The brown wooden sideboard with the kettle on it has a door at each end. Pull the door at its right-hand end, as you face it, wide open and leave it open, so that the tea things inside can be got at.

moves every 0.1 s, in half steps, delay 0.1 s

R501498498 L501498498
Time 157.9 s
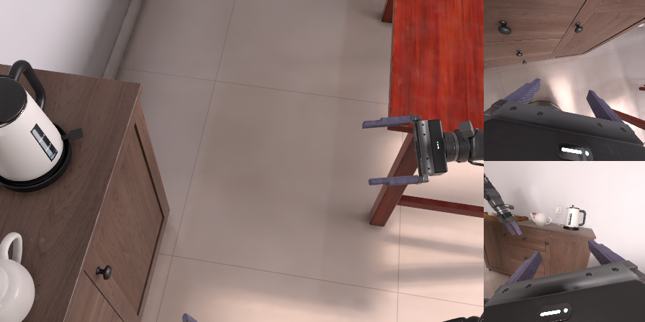C560 R567749396400507495493467594110e654680348 L468778305486590541556473578110e492648230

R494500498
R482504496498500499500 L501500498
R466508493497502497500
R454510491496502494500
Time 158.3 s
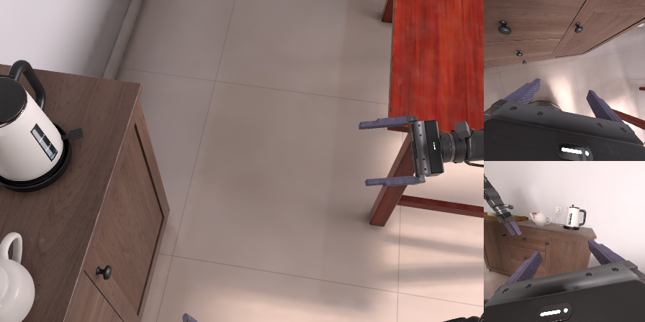C560 R565750396400507495493468595110e653680349 L468778305486590541556473579110e493648230

R438514490494502494500
R420520486492504493500
R409524482492504491500
R401526480491504491500
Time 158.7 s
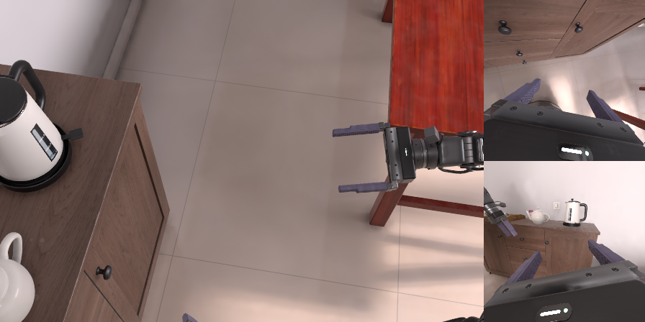C560 R549754394401512496493474596110e650681352 L468778305486590541556473579110e492648230

R400528477489504488500
R399528473489504488460
R400526471489506488460
R401528469487506487460
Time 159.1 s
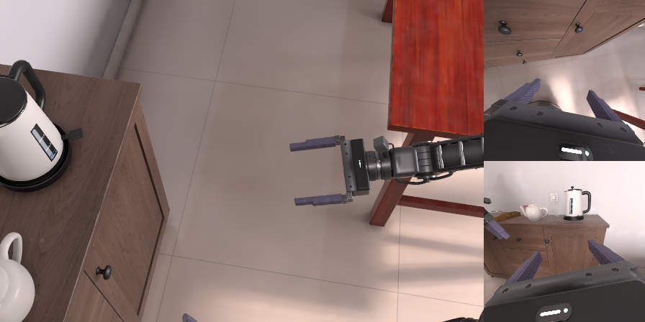C560 R526761388402520498494482598110e642684358 L468778305486590541556473579110e492648230

R401528467487506487460e462536532
R401528467487506487466e462546532
R402528465487506487500e456550532
R403528461487506487500e446552530
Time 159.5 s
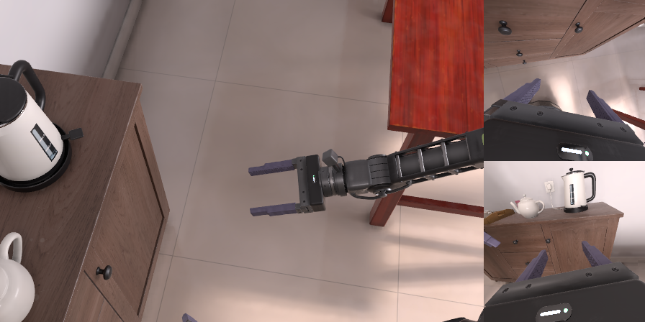C560 R504767381404528499497493600077e634692365 L468778305486590541556473579110e493648230

R406530458485506487500e432536526
R407532456486506485500e401502518
R407534456486508485500e376476505
R409534457486508485500
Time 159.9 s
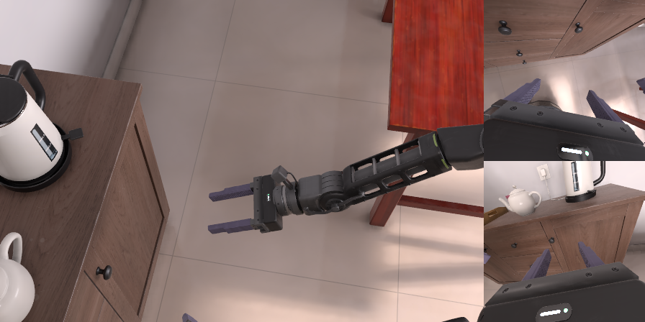C560 R483774371408538499500504600065e617699371 L468778305486590541556473579110e492648230

R411534458484508484500
R413536456484508484500
R419536458486508485500
R426534463486508485500
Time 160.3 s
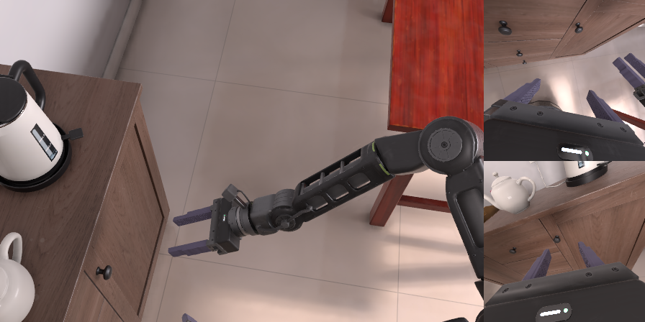C560 R463783361413549498506516598065e590695368 L468778305486590541556473579110e493648230

R435532468487506487500e412502460
R446528473489506490500e423502460
R455524477491506491500e440506465
R464520482492504491500e453510472
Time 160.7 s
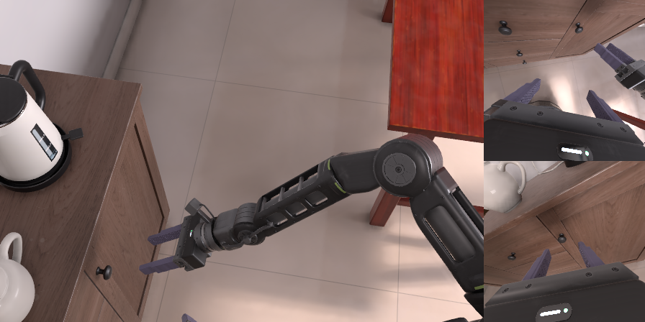C560 R449790354417556496512525596065e571696359 L468778305486590541556473579110e493648230

R475518487494502494500e466512480
R482510492495502496500
R491506495
hold
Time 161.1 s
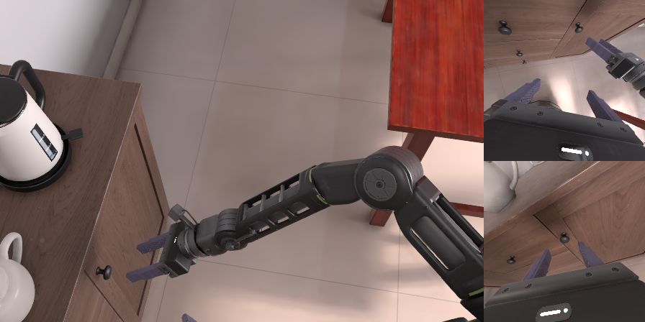C560 R443794351420560495515529595065e563699355 L468778305486590541556473578110e492648230

hold
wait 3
R503496499
hold
hold
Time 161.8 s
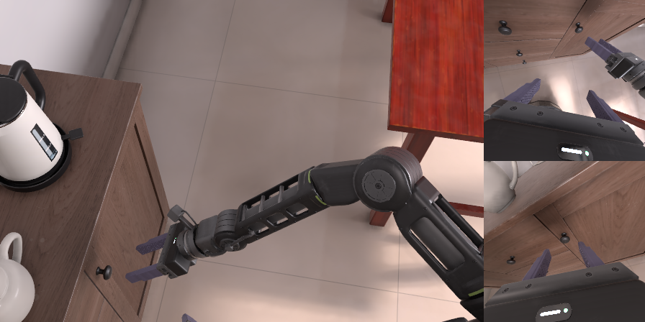C560 R443794351420560495515529595065e562699354 L468778305486590541556473579110e492648230

R498500499
R481514500
R461528497
R446538497
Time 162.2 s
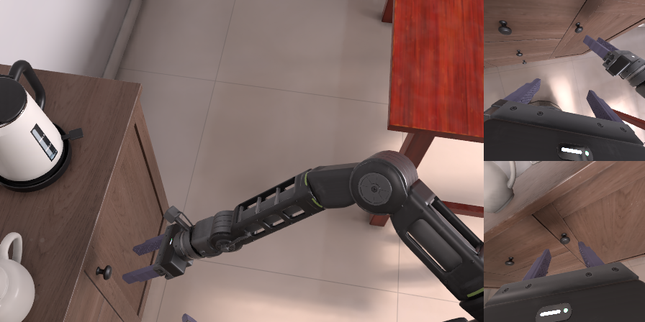C560 R440797351420560495515529595065e561701354 L468778305486590541556473579110e492648230

R440542497
R446540497
R456532498
R468522500
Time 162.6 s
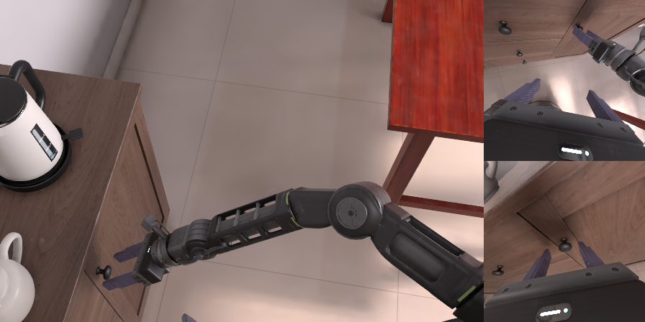C560 R427806350420560495515529595065e554718350 L468778305486590541556473579110e493648230

R481514500
R494506500
R500500500
hold
